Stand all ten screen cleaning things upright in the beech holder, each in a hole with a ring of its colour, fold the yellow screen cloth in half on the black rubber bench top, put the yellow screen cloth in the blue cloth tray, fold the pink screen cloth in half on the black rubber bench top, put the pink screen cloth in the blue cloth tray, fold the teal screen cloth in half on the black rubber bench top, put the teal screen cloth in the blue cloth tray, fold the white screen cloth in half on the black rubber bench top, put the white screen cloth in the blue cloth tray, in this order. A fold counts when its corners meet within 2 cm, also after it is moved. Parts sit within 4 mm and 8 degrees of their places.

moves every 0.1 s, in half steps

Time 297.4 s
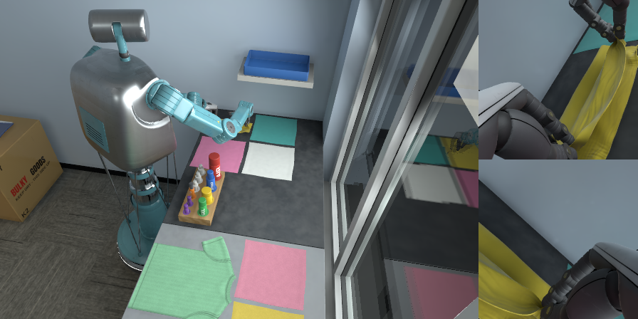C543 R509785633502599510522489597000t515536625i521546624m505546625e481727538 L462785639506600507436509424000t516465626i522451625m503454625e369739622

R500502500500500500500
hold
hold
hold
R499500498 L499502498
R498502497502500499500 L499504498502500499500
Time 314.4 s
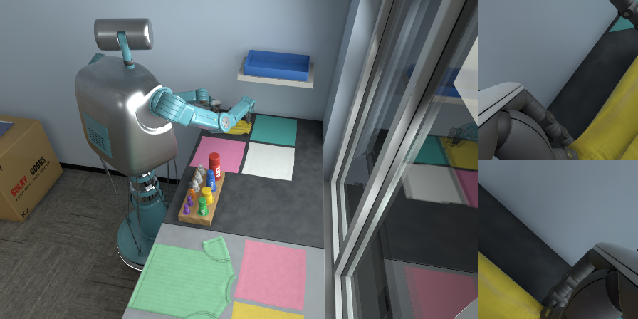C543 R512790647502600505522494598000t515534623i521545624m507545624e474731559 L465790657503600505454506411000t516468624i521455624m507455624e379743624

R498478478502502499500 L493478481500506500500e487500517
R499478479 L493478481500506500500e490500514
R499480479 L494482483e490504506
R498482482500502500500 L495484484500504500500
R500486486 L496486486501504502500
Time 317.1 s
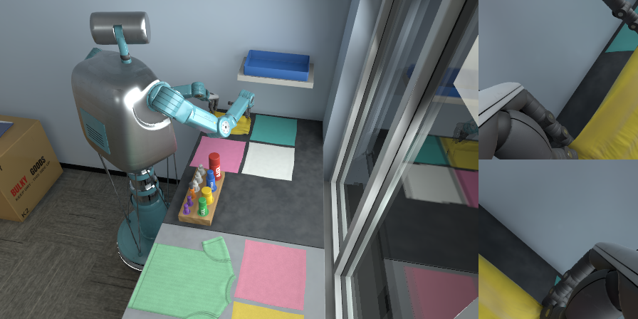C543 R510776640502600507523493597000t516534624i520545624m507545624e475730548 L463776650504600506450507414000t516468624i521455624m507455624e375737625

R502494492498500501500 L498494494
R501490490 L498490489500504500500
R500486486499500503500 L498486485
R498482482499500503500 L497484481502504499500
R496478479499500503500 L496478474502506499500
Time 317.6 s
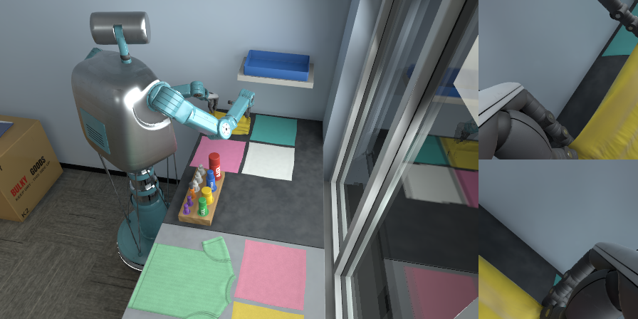C543 R510773637501600506523494597000t516534624i520545624m507545624e475731545 L463773647504600507447508415000t516468624i521455624m507455624e375738625

R496476474498498504500 L495476470502506499500
R495472470499498506500 L494472468502506499500
R494468468 L496468467501508497500
R494466468 L496464464501508494500
R494464468501502502500 L495462465503508493500
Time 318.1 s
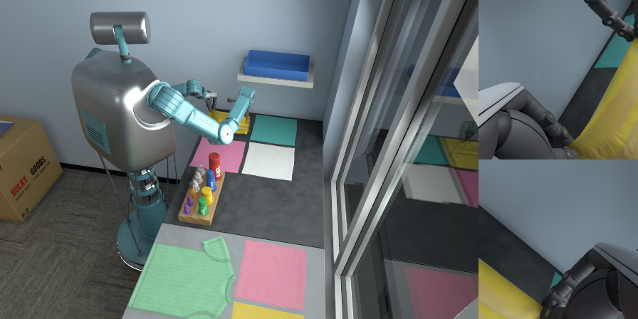C543 R508766630498600505523495597000t515534624i520545624m507545624e477733538 L462766639507599508443510419000t516468624i521455624m507455624e373739623

R494462468503502501500 L496462467502508492500
R496462467503502498500 L494462468501508490500
R498458471505502497500 L495460470500508488500
R496460472504504495500 L496460472500506488500
R497464473504504495500 L496464474501506490500e497500502
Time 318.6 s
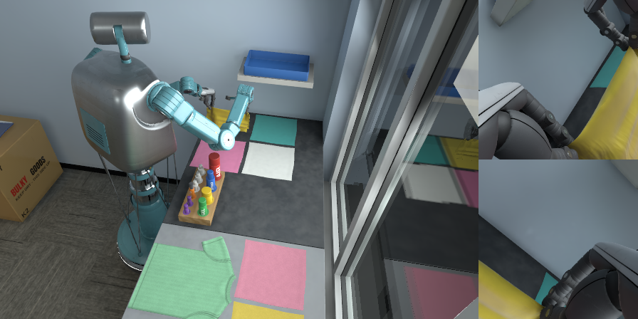C543 R508756622500600509525491597000t516534624i520545624m507545624e479734530 L461756631516598508438517423000t516468624i521455624m507455624e372740622

R496468474505502497500 L496468474501506490500e498500504
R496472479503502498500 L496472479500504493500
R498476482503502498500 L497476483500504493500
R499482487 L499480487501504494500
R500486488502500499500 L498486489500502496500
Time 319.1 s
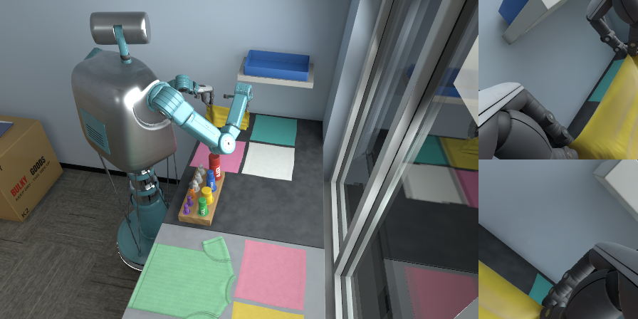C543 R507748616503599513527487595000t516534624i520545624m507545625e480734525 L461748625524597509437523426000t516468624i521455624m507455624e371741622

R500490493 L499490491
R500494496 L500494496499502498500
L501496497
hold
L500500500
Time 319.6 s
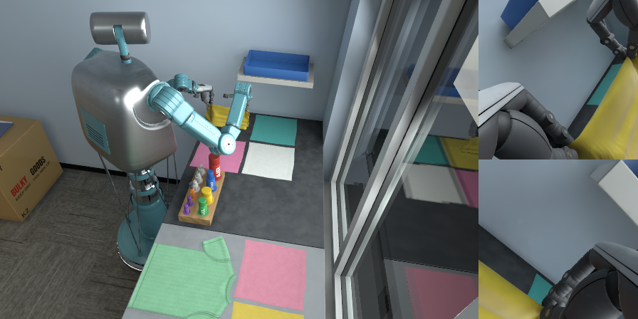C543 R507747614503599513527486595000t516534624i520545624m507545625e480734524 L461746624526596508436523427000t516468624i521455624m507455624e371741622

hold
hold
hold
hold
hold
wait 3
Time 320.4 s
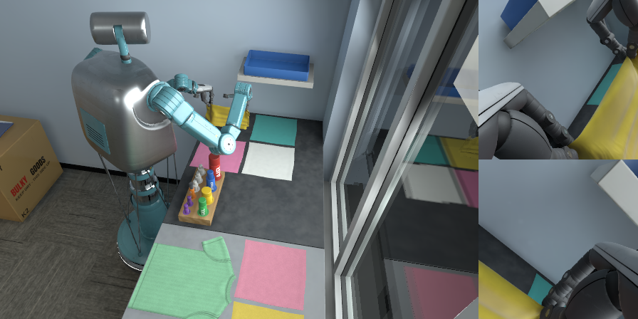C543 R507747614503599513527486595000t516534624i520545624m507545625e480734524 L461746624526596508436523427000t516468624i521455624m507455624e371741622

R500496500 L500496500
R500488500501502497500e501486497 L500488500502500499500e500486500
R502476499e501472494 L500476500e497474499
R499464498e501458494 L499466498e496462498
R499458498e502452496 L499458498e498456497
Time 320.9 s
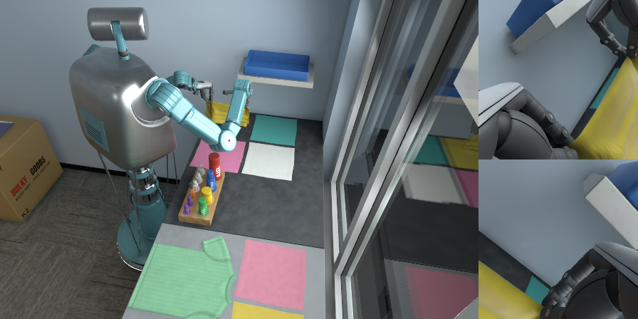C543 R507740614505599513527486595000t516534624i520545624m507545625e480729523 L461740624526596509436524427000t516468624i521455624m507455624e371736622

R500448500e503446498 L500448500e501452497
R500446500e504446500 L500446500e502450499
R500452500e502450499 L500452500e499452498
R502460499e499452498 L500458500e496454498
R500460500e498452497 L500460500e496454498
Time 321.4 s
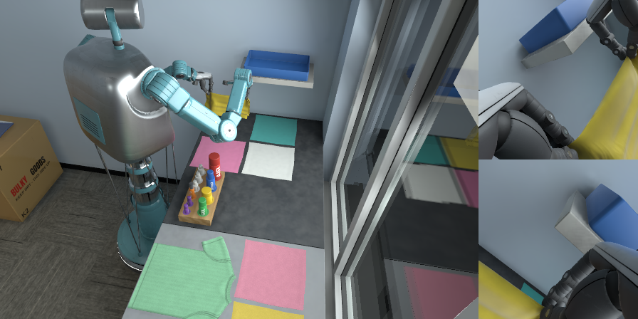C543 R507728614505599513527486595000t516534624i520545624m507545625e481716523 L461727624526596509436524427000t516468624i521455624m507455624e371723621

R500458500e499452498 L500458500e496454498
R500456500e499452498 L498456501e498454497
R500458500e499452498 L500458500e496454498
R500458500e499452498 L500458500e497454499
R500458500e499452498 L500458500e497454499
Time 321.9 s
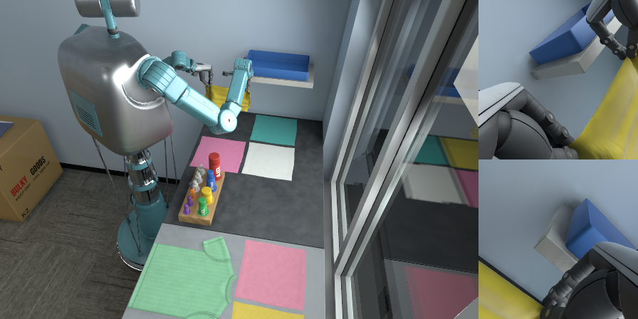C543 R507717614505599513527486595000t516534624i520545624m507545625e480703522 L461717624526596509436524427000t516468624i521455624m507455624e370711621

R500456500e499452498 L500456500e499454498
R500456500e499452498 L500456500e499454498
R500458500e499454498 L500458500e499456498
R500458500e500454500 L500458500e499456498
R500458500e502454499 L500458500e499456498
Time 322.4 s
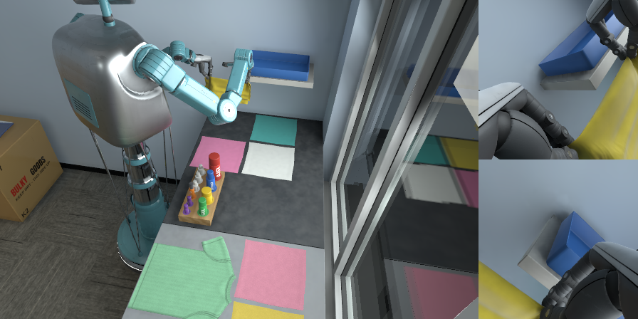C543 R507706614505599513527486595000t516534624i520545624m507545625e480691522 L461706624526596509436524427000t516468624i521455624m507455624e370699620

R500460500e502454499 L500460500e499456498
R500462500e499456498 L500462500e497458499
R500462500e500456500 L498462501e497458499
R500466500e499456498 L500466500e496458498
R500474500e498460497 L500474500e494462499
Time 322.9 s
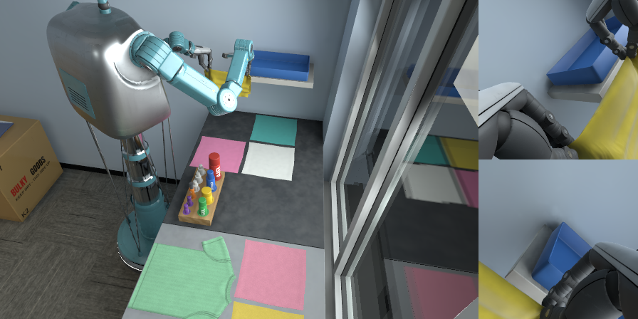C543 R507695614505599513527486595000t516534624i520545624m507545625e480679521 L461695624526596509436524427000t516468624i521455624m507455624e369688620

R500486500e501476497 L500484500e497478499
hold
hold
hold
L500498500
hold
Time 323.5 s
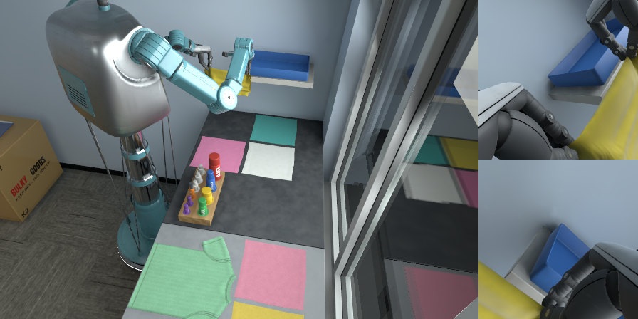C543 R507694614505599513527486595000t516534624i520545624m507545625e480676521 L461694624526596509436524427000t516468624i521455624m507455624e369685620

hold
hold
hold
hold
R502498499 L500496500
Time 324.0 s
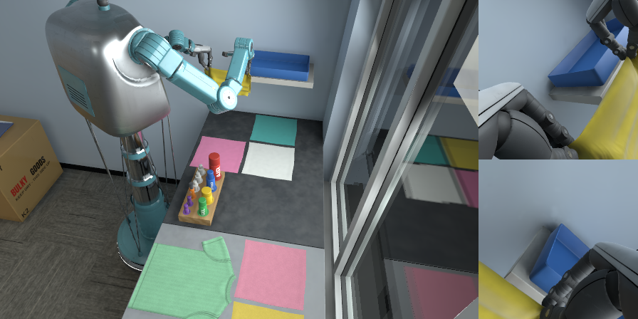C543 R507694614505599513527486595000t516534624i520545624m507545625e480676521 L461694624526596509436524427000t516468624i521455624m507455624e368685620

R503494501 L500494500
R504488502500498500500 L503488501500498500500
R502482503 L503484501500496500500
R504476502501498497500 L504478500499494498500
R504472502502498496500 L504472500499494498500e516484511
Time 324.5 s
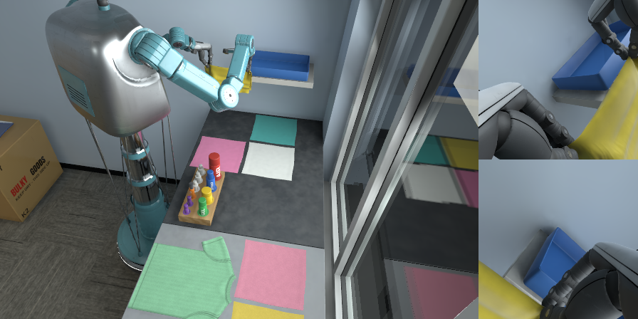C543 R508691615505599514526486595000t516534624i520545624m507545625e482675522 L461691624526596509438524425000t516468624i521455624m507455624e371684620

R505466504501496494500 L506464501499494498500e522472524
R506460506501496494500 L507460503499494498500e525466529
R509454506501496494500 L507456503499492498500e529464527
R509448506503496493500 L508450502499490498500e532458525
R511442507503496493500 L510442501499488498500e536450527
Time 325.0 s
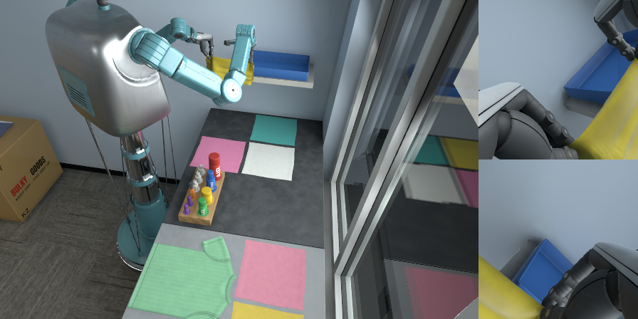C543 R510678617510598516521482596000t515534624i520545624m507545625e485670524 L463678624528596510445525420000t516468624i521455624m507455624e377676626

R513438509503494493500 L512440500500488496500e539442528
R515442512502494492500 L515444502500486496500e537442521
R520448516504494491500 L519448504498486497500e537444514
R523458518504492491500 L525458506498486497500e535448506
R529468520504492491500 L528468506500484496500e531452504
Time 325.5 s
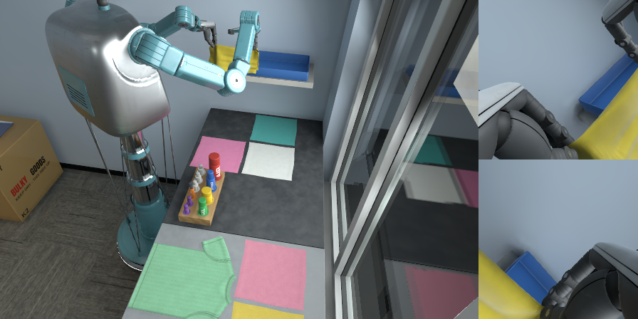C543 R515665621516597520514478597000t515534624i520545624m507545625e488663530 L469665626530595513457526414000t516468624i521455624m507455624e387661631

R533476522504494488500 L529476505500484496500e529454501
R531484523504494491500 L529482505500486496500e525458498
R527488521504494491500 L527486505500488496500e521464496
R523490518503496493500 L522490505498490497500e517472494
R519494514503496493500 L517492504498492497500e513480494
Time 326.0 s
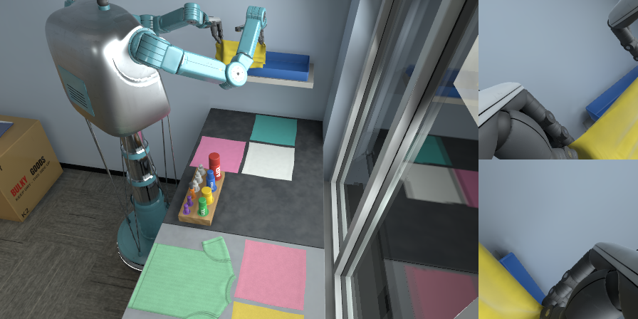C543 R522661626522595523508474596000t515534624i520545624m507545625e490658534 L475661627531594516468526409000t516468624i521455624m507455624e393651631

R515494509 L514494503501494497500e509480499
R510496505501498497500 L511496502501496497500e507482500
R505496504501498497500 L506496501500496500500e506484501
R502498503
L500500500
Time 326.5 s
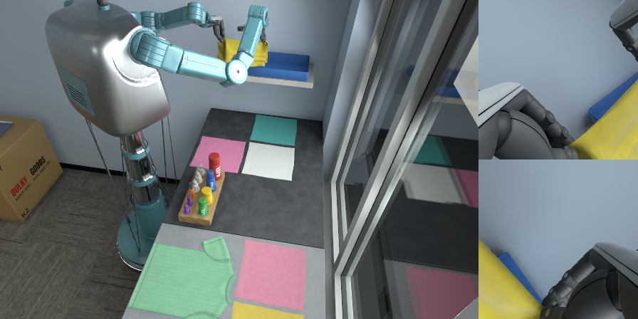C543 R524660628524594525505473596000t515534624i520544624m507545625e490657536 L477660628531593517472527408000t516468624i521455624m507455624e395647631

hold
hold
hold
hold
hold
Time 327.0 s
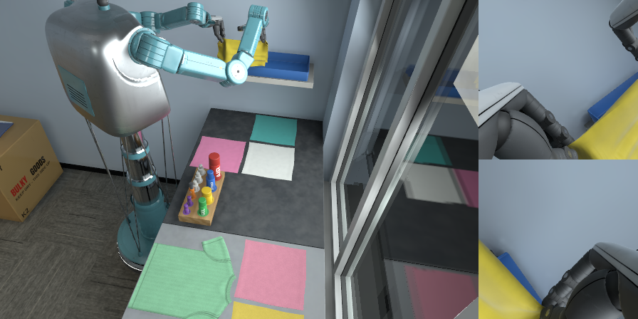C543 R524660628524594525505473596000t515534624i520544624m507545625e490657536 L477660628531593517471527408000t516468624i521455624m507455624e395647630

hold
hold
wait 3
B502500499
B511501493
L501500502 B526503483
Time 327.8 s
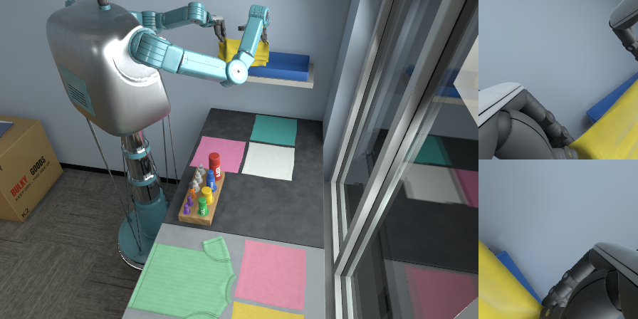C543 R526660627525594525507473596000t515534624i520544624m507545625e491657536 L479660628532593517470527408000t516468624i521455624m507455624e397647632

B540504474
B550505468
B556505464
B558505463
B554504465
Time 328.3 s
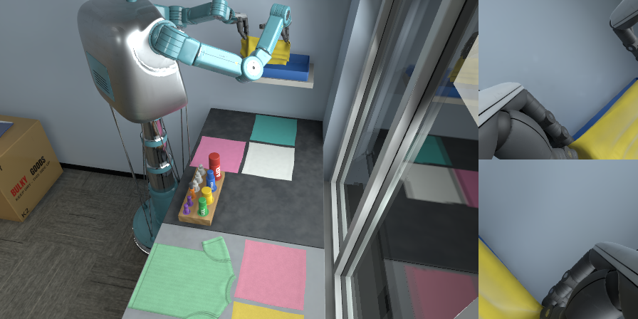C543 R554660631527594521519473595000t516534624i520545624m507545625e505657544 L508660638533593513459526413000t516468624i521455624m507455624e423647650

B546504470
B535503477
B521502486
hold
hold
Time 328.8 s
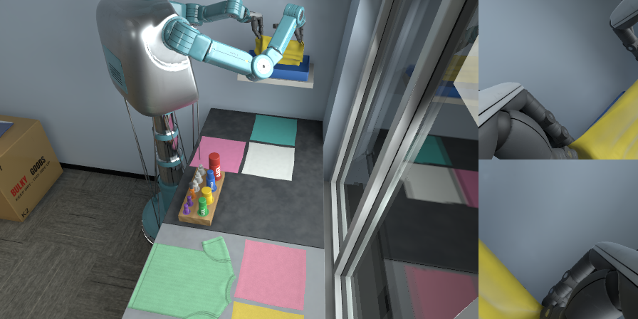C543 R568661631528594519525474593000t516534624i520545624m507545625e515657548 L522661641534594510453526416000t516468624i521455624m507455624e441647660

hold
R500500500
hold
hold
hold
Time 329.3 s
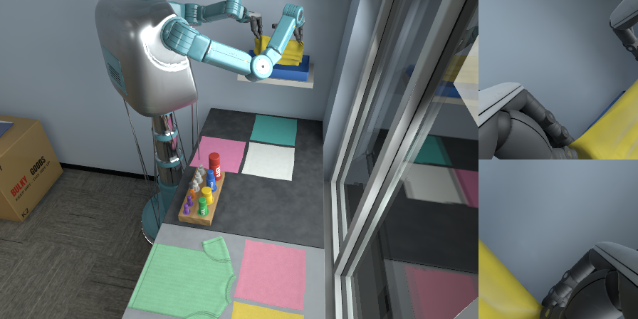C543 R567660631529594519524474593000t516534624i520545624m507545625e514657547 L521661640534593511454526415000t516468624i521455624m507455624e440647659

hold
hold
hold
hold
hold
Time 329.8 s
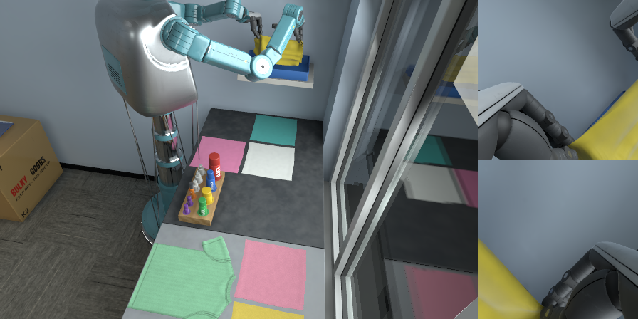C543 R567660631529594519524473593000t516534624i520545624m507545625e514657547 L521660640534593511454526415000t516468624i521455624m507455624e441647659

hold
hold
hold
hold
hold
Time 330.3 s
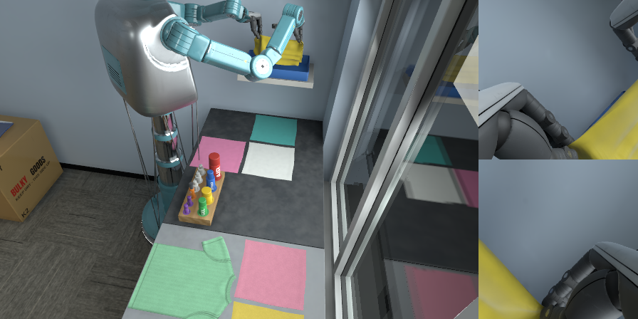C543 R567660631529594519524473593000t516534624i520545624m507545625e514657547 L521660640534593511454526416000t516468624i521455624m507455624e441647659

hold
hold
hold
hold
hold
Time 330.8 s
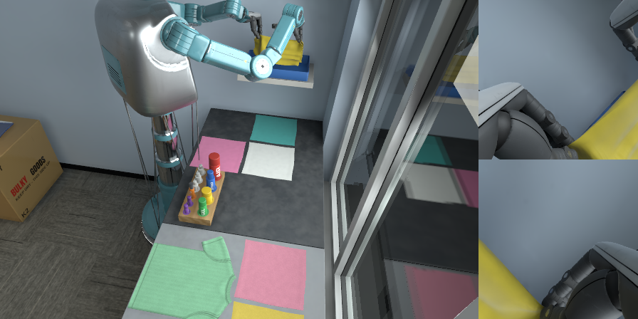C543 R567660631529594519524473593000t516534624i520545624m507545625e514657547 L521660640534593511454527416000t516468624i521455624m507455624e441647659

hold
hold
hold
hold
hold
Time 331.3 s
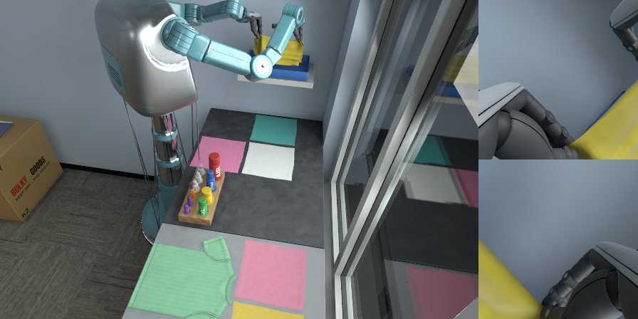C543 R567660631529594519524473593000t516534624i520545624m507545625e514657547 L521660640534593511454527416000t516468624i521455624m507455624e441647659

hold
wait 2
R500502500 L500502500
R501504502 L501504502e500492507
R502508503 L502508503e499490510
R503512505 L502510503e498492511
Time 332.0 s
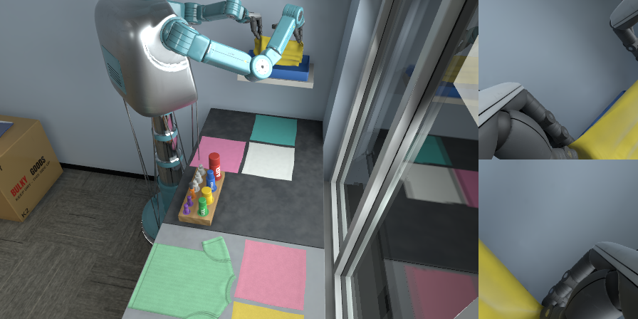C543 R567661631529594519525473593000t516534624i520545624m507545625e514657548 L521661640534593511454527415000t516468624i521455624m507455624e440646660

R502516506 L503514505e496496509
R502520506 L503518505e496496509
R503524505 L502522503e496498509
R502526503500502500500 L501526502e496500509
R500528500 L500528500e497502507
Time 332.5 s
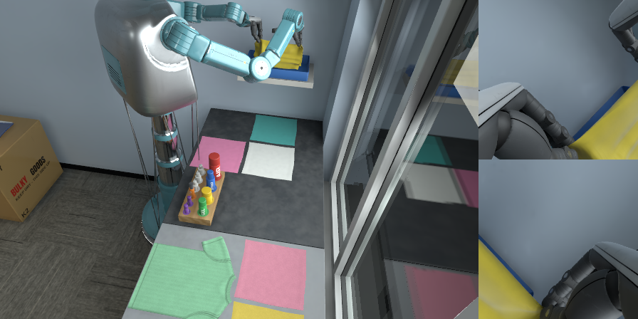C543 R567667632529594519525473593000t516534624i520545624m507545625e513659548 L521667641534593511454527416000t516468624i521455624m507455624e440645662

R499526498 L499526498e496502505
R500528496 L500526496e498500504
R500528496 L500528496e498502504
R501528497 L500528500e498502504
R502528499 L500528500e498502504
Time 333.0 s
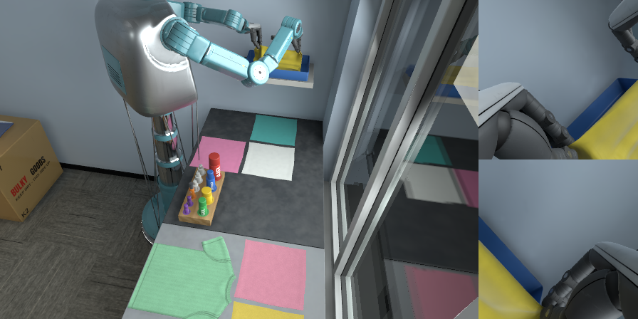C543 R567674632529594519525473593000t516534624i520545624m507545625e511663546 L521674641534593511454527416000t516468624i521455624m507455624e439646663

R501528502 L501528502e498500504
R500528504 L500526504e497500507
R501524509502500499500 L501524509e497498507
R501524513 L503524512502500499500e497498507
R503520517502500499500 L503520517e497500507
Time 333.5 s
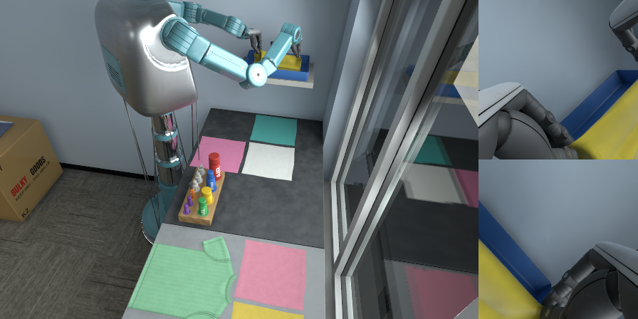C543 R568681633529594520525473593000t516534624i520545624m507545625e510665547 L522681642534593511454527416000t516468624i521455624m507455624e439645665

R505520518502498499500 L505520518503500501500
R506518520 L503520519504500502500
R503520519503500498500 L505520518
R503520519 L505518518503500501500
R503520519502500499500 L505518518504498500500
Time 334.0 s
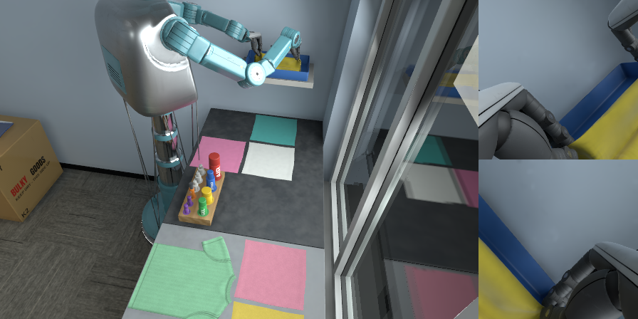C543 R568686638530593522524471592000t516534624i520545624m507545625e508666550 L523686648533593514454529416000t516468624i521455624m507455624e437647666

R506518520502500499500 L505520518
R506518520503500498500 L505520518504500500500
R505520518503498498500 L504520521504500500500
R503520517503498498500 L503518519504500500500
R503518519 L503518519
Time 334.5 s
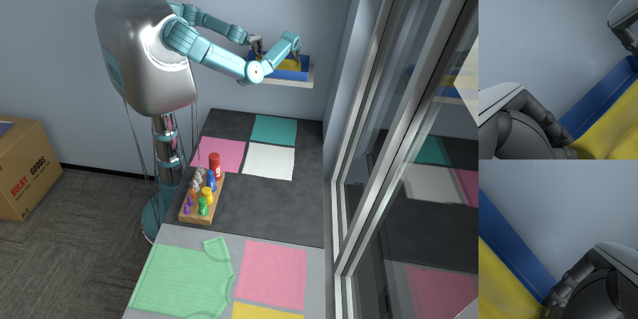C543 R569691644531592524523468592000t516534624i520545624m507545625e507666555 L524691653533593517454532417000t516468624i521455624m507455624e436649666

R503520519503500498500 L505520518504500500500
R505520518504500500500 L506520520504498500500
R505522518504500500500 L505520518504498500500
R506518520503500498500 L505520518504500500500
R503520519503498498500 L503520519506500501500
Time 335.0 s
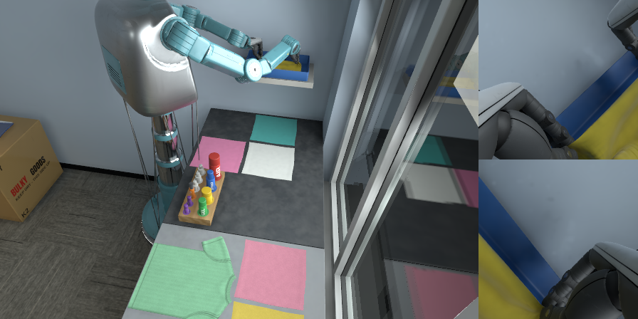C543 R570696649532591527523465591000t516534624i520545624m507545625e505666559 L525696658533592521455535418000t516468624i521455624m507455624e436651666

R503518519503498498500 L505518518506500501500
R505518518503500498500 L505518518504500500500e502500499
R505518518503500498500 L503518517504500500500
R504518514504500500500 L503516517504498500500
R503514512 L503514512504500500500
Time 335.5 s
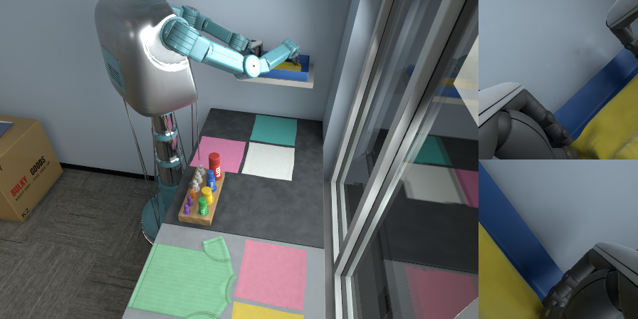C543 R571701654532590530521462590000t516534624i520545624m507545625e504664565 L526701663533591525455539419000t516468624i521455624m507455624e436652665

R502510511503500498500 L504510510e498512497
R503506508 L502508506503500501500e495516496
R500504504 L499506506e495514496
hold
hold
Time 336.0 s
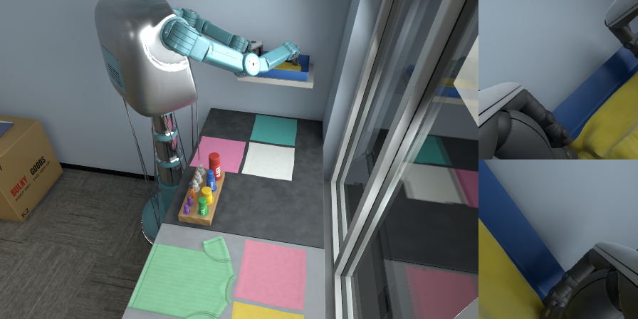C543 R572702656533589532521460589000t516534624i520545624m507545625e504663567 L526702665533591527455540420000t516468624i521455624m507455624e435655665

R500502500
hold
hold
hold
R500500500500498500500t502523491i498488493m498494496 Lt502475490i498513493m498505497
R499502498t501513496i500501500m498503499 L499502498t501485496i499498501m498497500
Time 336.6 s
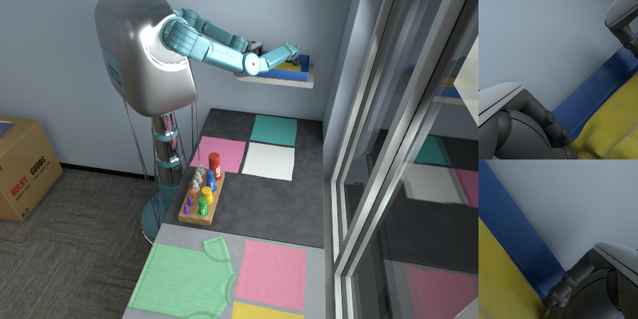C543 R572703656533589532520460590000t516534624i521544624m507545624e504663567 L526702665533591527455540420000t516468624i521455624m507455624e435655665

Rt500501500i500514502m497514501 L499504498t500498499i500488501m498486501
R501504497t499496501i501517502m498519502 Lt500503501i501483501m499484502
Rt500493501i499517500m498516501 L499502498t499507501i501484499m499483501
R499502498i500510500m499508500 L501502497i500489500m499491501
R499502498i499503500m500502500 Lt499506501i500496500m500497500
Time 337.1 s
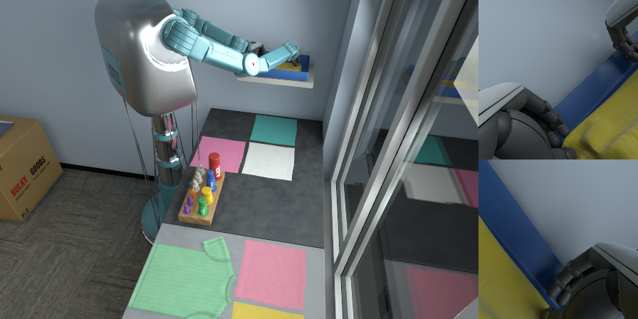C543 R571703655533589532520460589017t515532624i521564625m504564625e504664566 L526703664533590527455540420014t515466623i521436625m504438624e435655664

L500504500t499507501i500500501m500498501
Rt500497501i500499500
Lt500507502
Lt500507502i500501500
Rt501496501 Lt500508502
hold
R500502500 L500504500t499508502m499499501
R500500500 L500502500t499509502
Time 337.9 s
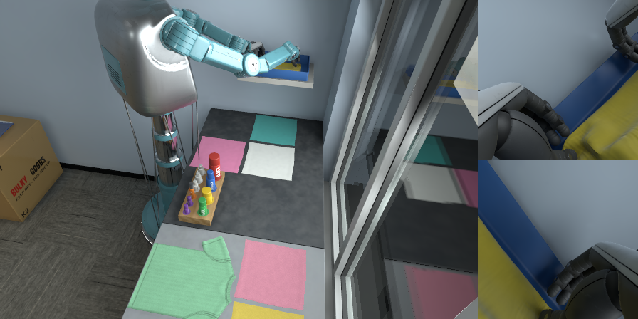C543 R571703655533589532520460590018t515531624i521563625m504564626e504664566 L526703664533590527455541420016t515468624i521437625m504436625e435655664

R499496498t501496501 L500498500
R501490497 L499492498
R501484497 L499486498
R500476496t499500500 L500478496m501500499
R498472494501502502500t499502500 L498472494t501497499m501501499
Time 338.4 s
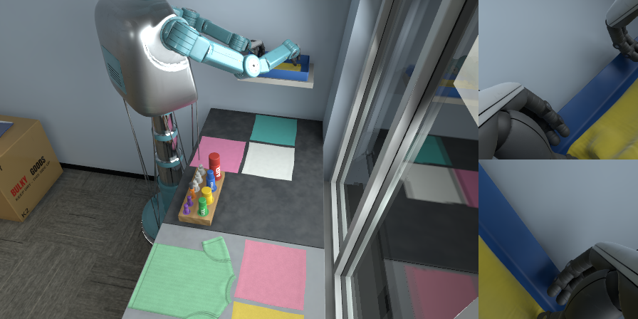C543 R571700654533589532520460590021t516528625i521563625m504564626e504664564 L525700663533591527455540420024t514476626i521437625m503436626e435654665

R497470488499502503500 L497470488t501494499
R497470481498502504500 L494472480498504501500
R497472469496504505500 L489474471497506502500
R495474463494508506500 L486474464495508503500
R494474457494510509500 L484474456493510504500
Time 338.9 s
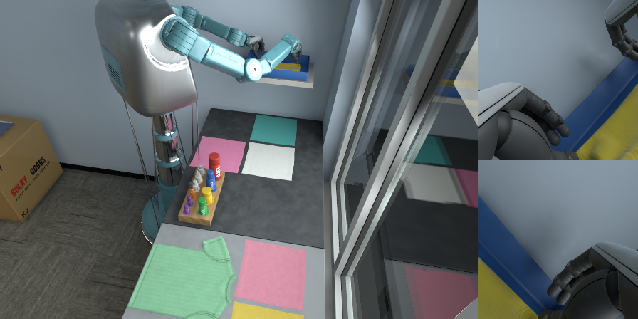C543 R570692648531591528525464590019t515530625i521563625m504564626e506666558 L523692657533591524452538421019t515471625i521437625m504437625e435652667

R494474454494508509500 L483476454493512504500e503486508
R495476451492508510500 L481478455494510506500
R493478452494508509500 L482478457496510505500
R492484453495508508500 L484482456496508505500
R491488456494508506500 L484488460495506503500
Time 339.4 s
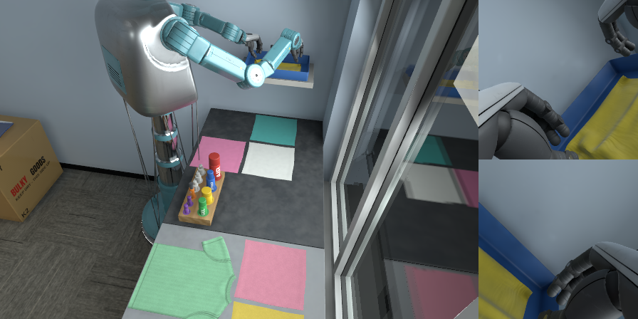C543 R569687636526594521534470589019t515530625i521563625m504564626e508667549 L519687646531593517444533424018t515470625i521437625m504437625e436649668

R492490460496506505500 L486490466495506503500
R493492467496504505500 L488492470496506505500
R495492473498504504500 L490492473498506504500
R495492477498504504500 L492494479497504502500
R495496482498504504500 L493496485e504486502
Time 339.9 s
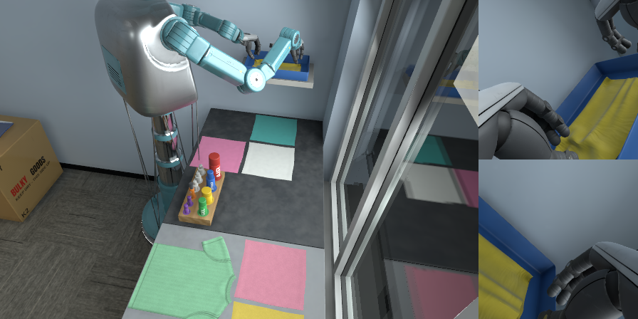C543 R567684627524596517539475588019t515530625i521563625m504564626e508668542 L516684637529595512439528426018t515470625i521437625m504437625e436649666

R497498488 L495496489498502501500e507482500
R499498491 L497496492e506482501
Le504488502
R501498497
R500500500
